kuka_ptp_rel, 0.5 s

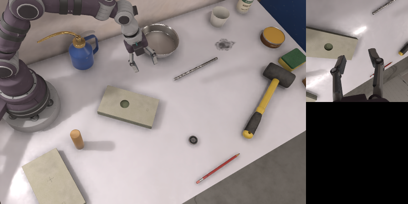R joints -30 25 2 87 10 49 77, 306 159 186, 32 8 -95, 76 57 31, 46. Camera 388 -276 790, -4 47 -88, 95 28 11

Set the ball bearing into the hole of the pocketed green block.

PTP_REL {A1 13.04, A2 7.81, A3 4.01, A4 1.49, A5 -3.01, A6 -21.47, A7 26.45}
